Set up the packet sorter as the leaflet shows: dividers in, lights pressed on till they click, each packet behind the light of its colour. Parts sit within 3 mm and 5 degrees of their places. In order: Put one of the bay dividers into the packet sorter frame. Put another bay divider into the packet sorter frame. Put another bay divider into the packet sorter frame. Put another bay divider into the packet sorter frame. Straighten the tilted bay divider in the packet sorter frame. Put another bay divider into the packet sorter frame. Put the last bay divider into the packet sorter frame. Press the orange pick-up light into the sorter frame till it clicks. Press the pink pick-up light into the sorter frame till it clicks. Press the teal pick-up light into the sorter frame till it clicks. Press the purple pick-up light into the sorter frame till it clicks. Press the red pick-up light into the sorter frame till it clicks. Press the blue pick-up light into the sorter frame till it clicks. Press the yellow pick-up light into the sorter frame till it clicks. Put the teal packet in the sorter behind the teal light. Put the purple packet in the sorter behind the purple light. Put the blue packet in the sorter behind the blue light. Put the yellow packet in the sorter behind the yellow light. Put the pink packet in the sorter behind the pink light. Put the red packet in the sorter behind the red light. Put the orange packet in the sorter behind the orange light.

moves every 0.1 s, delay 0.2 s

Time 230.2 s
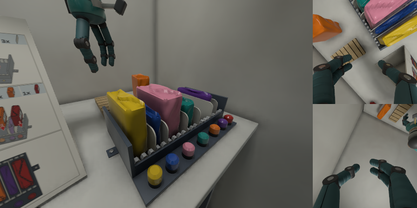C523 R521389338448551568442537428023t500479645i512519646m488520647e513402252 L458502327498599512508512401061t500540646i512462646m488462646e399446276 E495524

L436500494501482500500e467499469
L437503489501489501500e467500465
L438504485501494501500e469500463
L438505483500497500500
L438504483500498500500
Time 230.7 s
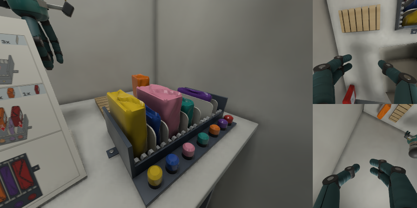C523 R521389338448551568442537428023t500479645i512519646m488520647e513402252 L423501326492599512552515416061t500540646i512462646m488462646e382444260 E495524

L438503484
L439505483500498500500
L439505483500498500500
L438504483500498500500
L438504484500498500500
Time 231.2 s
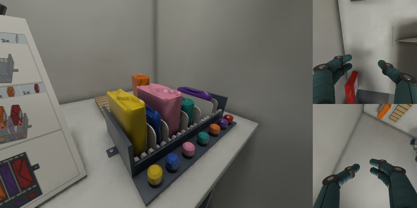C523 R521389338448551568442537428023t500479645i512519646m488520647e513402252 L390503317492599512556515418061t500540646i512462646m488462646e369445239 E495524

L438505483500498500500
L438505483501498501500
L438504484501498501500
L441504485500498500500
L453507487500498500500e500498498
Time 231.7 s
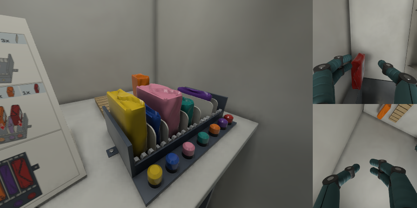C523 R521389338448551568442537428023t500479645i512519646m488520647e513402252 L356506307491599512559515420061t500540646i512462646m488462646e365445225 E495524

L467509491e500499499
L484505496
L495504498
hold
hold
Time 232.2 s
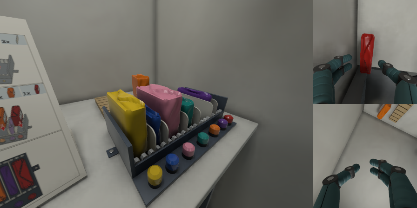C523 R521389338448551568442537428023t500479645i512519646m488520647e513402252 L334509301491599512561515422061t500540646i512462646m488462646e364446223 E495524

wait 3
L501503501t500495500i500505501m500505501
L501506502
L501508502t500497499i500502500m500502500
L501509501500500501500t500489498i500509499m500509499
L501515501t500499500i500501500m500501500
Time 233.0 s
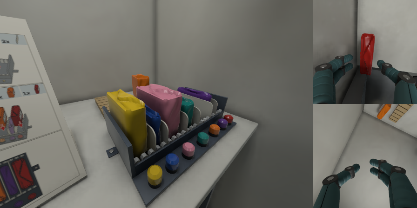C523 R521389338448551568442537428023t500479645i512519646m488520647e513402252 L334511301491599512560515422055t500537646i512465647m488465647e364446223 E495524

L500521500
L500521500
L500516500
L500509501
L500503500
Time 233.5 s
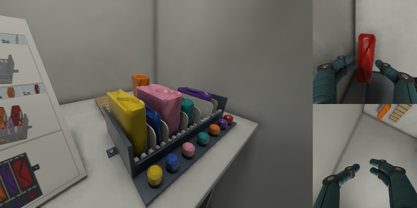C523 R521389338448551568442537428023t500479645i512519646m488520647e513402252 L334519301490599512560516422049t500534645i512467647m488467647e364448224 E495524

hold
hold
hold
Lt500492500i500509500m500509500
L500501500t500497500i500502500m500502500
Lt500488497i500509498m500509498
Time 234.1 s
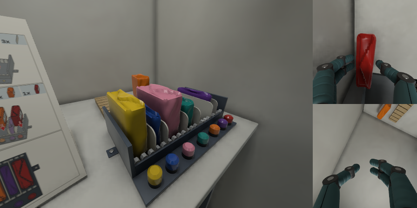C523 R521389338448551568442537428023t500479645i512519646m488520647e513402252 L334521301490599512560516422050t500534645i512467647m488467647e364448225 E495524

Lt500495500i500505500m500506500
Lt500501500m500505500
Lt500494499i500504499m500505499
Lt500482494i500511496m500511496
Lt500472489i500518493m500518493
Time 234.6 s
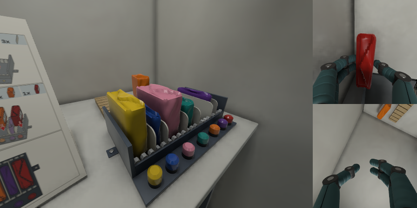C523 R521389338448551568442537428023t500479645i512519646m488520647e513402252 L334522301490599512560516422037t500529645i512474647m488475647e364448225 E495524

Lt500474490i500518494
L501497500t500474490i500519494m500520494
L503487500
L508475498499500499500
L522470494497500497500
L537470491495500496500
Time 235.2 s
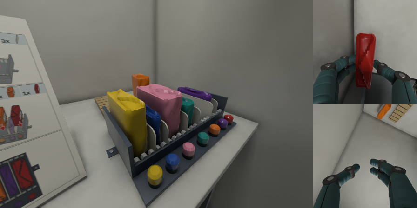C523 R521389338448551568442537428023t500479645i512519646m488520647e513402252 L335520301490599512560516422033t500525645i512475646m488475646e364448224 E495524

L545476489494501496500
L546483489494500495500
L538489490494500496500
L528493493495500497500
L515496497
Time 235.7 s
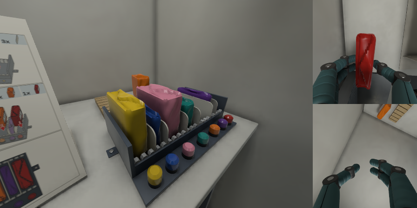C523 R521389338448551568442537428023t500479645i512519646m488520647e513402252 L354507297496600504561506421033t500525645i512475646m488475646e364444220 E495524

L505498499
L501499500500500499500
hold
hold
B503496504
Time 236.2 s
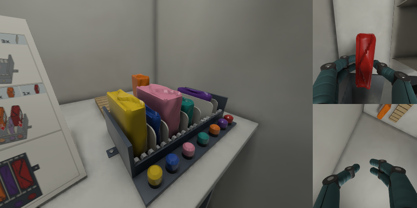C523 R521389338448551568442537428023t500479645i512519646m488520647e513402252 L362505295499600500561501421033t500525645i512475646m488475646e364444220 E495524

B507490511
B512483520
L502499501 B517477527
B521473532
B524469536
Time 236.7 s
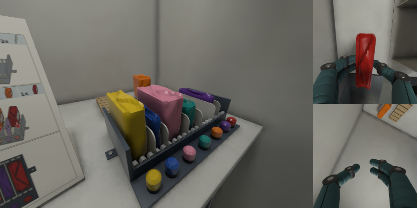C523 R521389338448551568442537428023t500479645i512519646m488520647e513402252 L362505295500600500561500421033t500525645i512475646m488475646e365444220 E495524

B526467539
B526467539
B525468538
B522471535
B519475531
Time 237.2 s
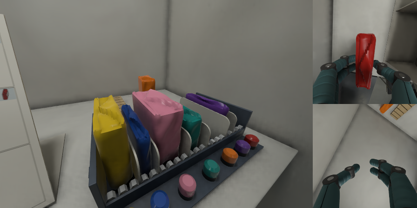C523 R521389338448551568442537428023t500479645i512519646m488520647e513402252 L361505295500600500561500421033t500525645i512475646m488475646e364444220 E495524

B516479525
B511485517
B506492509
hold
hold
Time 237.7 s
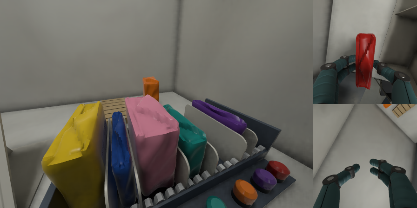C523 R521389338448551568442536427023t500479645i512519646m488520647e513402252 L361505295500600500561500421033t500525645i512475646m488475646e364444220 E495524

hold
hold
hold
hold
hold
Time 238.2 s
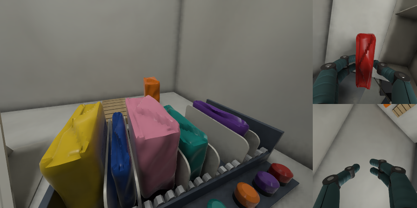C523 R521389338448551568442537428023t500479645i512519646m488520647e513402252 L361505295500600500561500421033t500525645i512475646m488475646e364444220 E495524

hold
hold
hold
L511496511500497500500
L523493524500494501500
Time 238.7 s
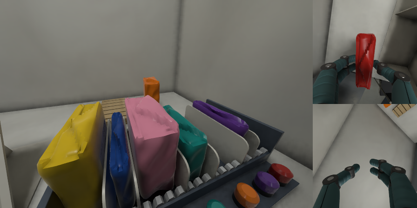C523 R521389338448551568442537428023t500479645i512519646m488520647e513402252 L362505295500600500561500421033t500525645i512475646m488475646e364444220 E495524

L534491537499491501500
L540490542499489501500
L546488542500488501500
L549486538500488502500
L553486533500488502500e523496542
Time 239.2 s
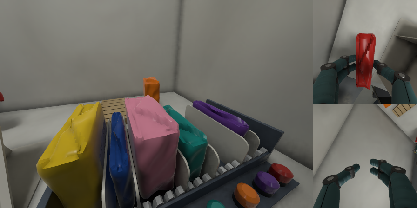C523 R521389338448551568442537428023t500479645i512519646m488520647e513402252 L377501311498600499572501430033t500525645i512475646m488475646e367446235 E495524

L555486528500487502500e525494538
L558485522500487501500e526493534
L559484518500488501500
L560484513500488501500
L561485510500488501500
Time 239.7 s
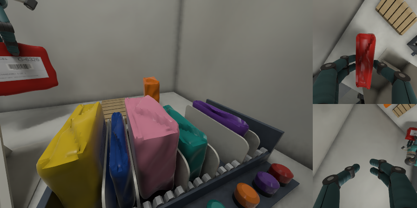C523 R521389338448551568442537428023t500479645i512519646m488520647e513402252 L407494327496600498586503449033t500525645i512475646m488475646e380444257 E495524

L562485507500489501500
L562484506500489501500
L562486503501488502500
L562488499501488502500e541487520
L562490495500488501500
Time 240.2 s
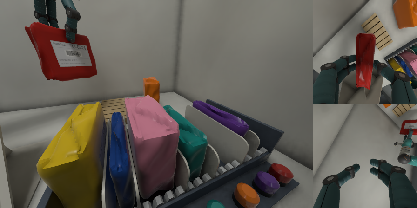C523 R521389338448551568442537428023t500479645i512519646m488520647e513402252 L440486332494600497595505469033t500525645i512475646m488475646e398440273 E495524

L563492492500488501500
L562494489501488501500
L562495487501488501500
L561496485501488501500
L561498482500488502500
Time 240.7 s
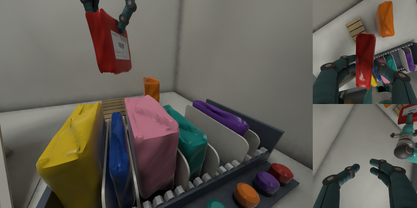C523 R521389338448551568442537428023t500479645i512519646m488520647e513402252 L474481329491600497599508491033t500525645i512475646m488475646e420435282 E495524

L561499481500488502500
L561499480501488501500
L561499480501488501500
L560500480501488501500
L560502479501488502500
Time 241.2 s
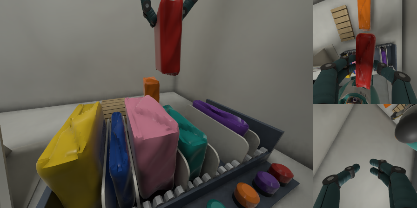C523 R521389338448551568442537428023t500479645i512519646m488520647e513402252 L507480319489599495598511514033t500525645i512475646m488475646e446433284 E495524

L559505479501489502500
L551516479501490501500
L539527481501492501500
L521530488501495500500
L507526496
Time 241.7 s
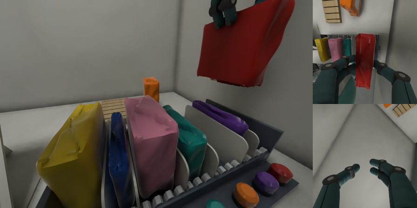C523 R521389338448551568442537428023t500479645i512519646m488520647e513402252 L537486308487599494593514534033t500525645i512475646m488475646e477435277 E495524

L500515500
L500505500500500500500
hold
hold
hold
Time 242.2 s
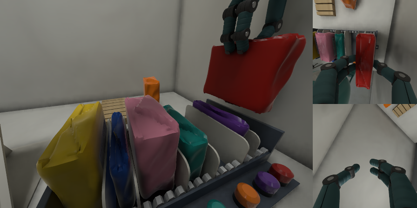C523 R521389338448551568442537428023t500479645i512519646m488520647e513402252 L541495306487599495592514537033t500525645i512475646m488475646e481441277 E495524

hold
L500510498
L501519496
L501516497
L501508500
L500510500
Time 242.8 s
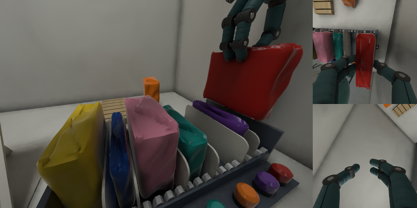C523 R521389338448551568442537428023t500479645i512519646m488520647e513402252 L541499305487599495592514537033t500525645i512475646m488475646e480443278 E495524

L500517500
L500522500
L500523500
L500521500
L499519501
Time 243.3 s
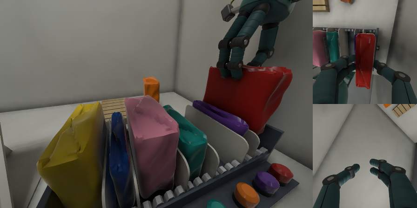C523 R521389338448551568442537428023t500479645i512519646m488520647e513402252 L541508305487599495592514537033t500525645i512475646m488475646e480447279 E495524

L498514504
L498510506
L498505505
L499502503
hold
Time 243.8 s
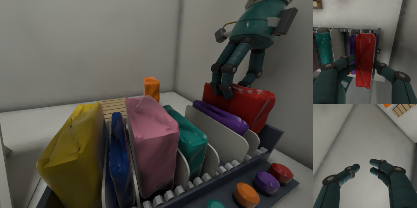C523 R521389338448551568442537428023t500479645i512519646m488520647e513402252 L540517306487599495592514537033t500525645i512475646m488475646e479452280 E495524

hold
hold
Lm500521493
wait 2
L501502497501500501500
L503505494
L503506494501500500500
L502505497
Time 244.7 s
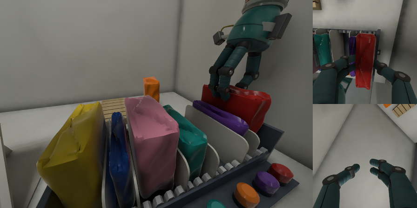C523 R521389338448551568442537428023t500479645i512519646m488520647e513402252 L540518307486599495592514537033t500525645i512475646m488475646e480453280 E495524

L500504499
L500503500
L500503500
hold
hold
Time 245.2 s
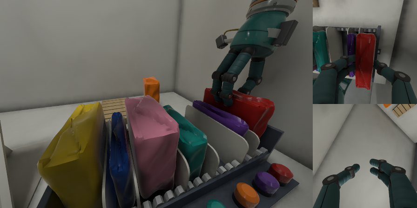C523 R521389338448551568442537428023t500479645i512519646m488520647e513402252 L541520305486599496592514537033t500525645i512475646m488475646e480453280 E495524

hold
hold
Lt500487496i500510498m500511497
Lt500499500i500501500m500501500
Lt500501500i500499500m500499500
Lt500502500i500497500m500498500
Lt500503500i500497500m500497500
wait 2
Lt500501500i500499500m500499500
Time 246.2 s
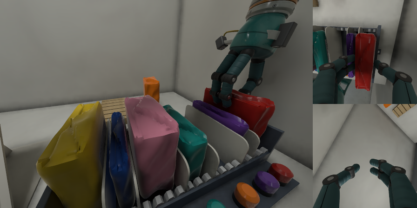C523 R521389338448551568442537428023t500479645i512519646m488520647e513402252 L541521305486599496592514537041t500529645i512471646m488471646e480454280 E495524

Lt500501500m500499500
Lt500502500i500499500
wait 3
L497485502t500505500i500495500m500495500
L493471507501501500500t500511500i500489500m500488500e493479499
L482464518503502499500
L470467529505503498500i500493500m500493500
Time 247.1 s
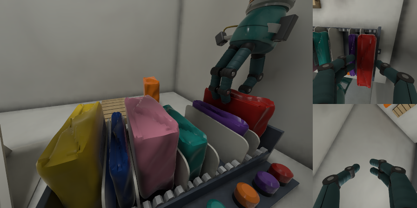C523 R521389338448551568442537428023t500479645i512519646m488520647e513402252 L540516306487599496592514537049t500534645i512468646m488468646e479452281 E495524

L461476538506505498500t500503501
L458486542507506498500
L457493543507505498500
L457496543507505499500
L457498543507505499500
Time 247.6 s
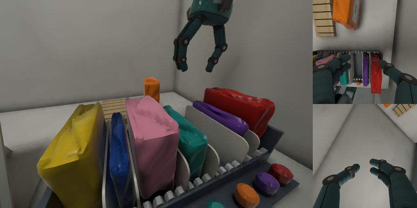C523 R521389338448551568442537427023t500479645i512519646m488520647e513402252 L522504324490599508595507530067t500543646i512459646m488459646e464442284 E495524

L456499543508505499500
L456501543508506499500
L459505541507505499500
L471514530505503499500
L483519517504502499500
